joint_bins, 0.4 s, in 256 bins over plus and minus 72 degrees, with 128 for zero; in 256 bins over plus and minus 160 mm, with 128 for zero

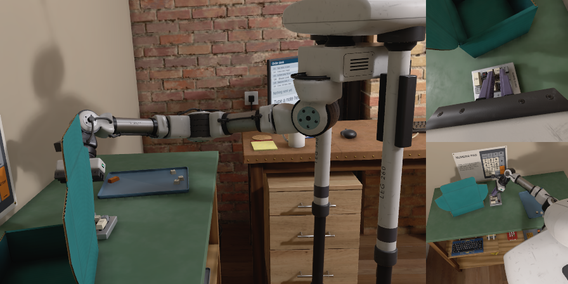R joints 50 79 -74 76 -76 77 -48, 877 -19 66, 20 59 -78, 94 -34 -2, 13. Torso joints 601. Base. Camera 832 965 475, -29 -92 -27, -95 31 -5

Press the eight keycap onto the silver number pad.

128 128 128 128 128 128 128 1 128 128 128 128
